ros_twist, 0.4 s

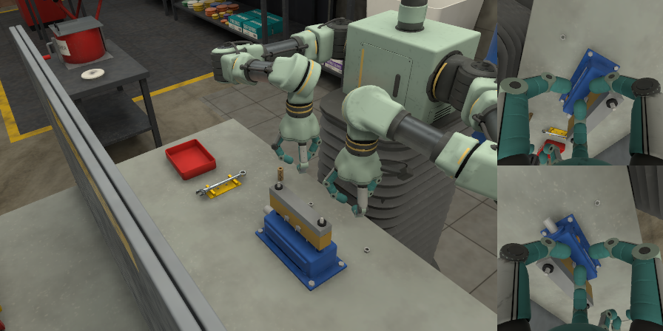R 395 18 181, 1 0 -100, -53 85 0, 27, tips 0 -22 133, 18 10 132, -19 11 132. L 394 202 181, 1 -1 -100, 52 85 0, 26, tips 0 21 133, 18 -10 132, -18 -11 132. Base. Camera 893 621 777, -40 -69 -60, -83 55 -7

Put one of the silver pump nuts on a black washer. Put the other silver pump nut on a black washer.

right_twist: {linear: {x: -0.076, y: -0.016, z: -0.241}, angular: {x: 0.00, y: 0.01, z: 0.08}}
right_gripper: {position: 0.027}
right_thumb: {thumb_x: 0.000, thumb_y: 0.000, thumb_z: 0.000}
right_index: {index_x: 0.000, index_y: 0.000, index_z: 0.000}
right_middle: {middle_x: 0.000, middle_y: 0.000, middle_z: 0.000}
left_twist: {linear: {x: -0.076, y: 0.017, z: -0.240}, angular: {x: 0.01, y: 0.01, z: -0.09}}
left_gripper: {position: 0.026}
left_thumb: {thumb_x: 0.000, thumb_y: 0.000, thumb_z: 0.000}
left_index: {index_x: 0.000, index_y: 0.000, index_z: 0.000}
left_middle: {middle_x: 0.000, middle_y: 0.000, middle_z: 0.000}
cmd_vel: {linear: {x: 0.000, y: 0.000}, angular: {z: 0.000}}
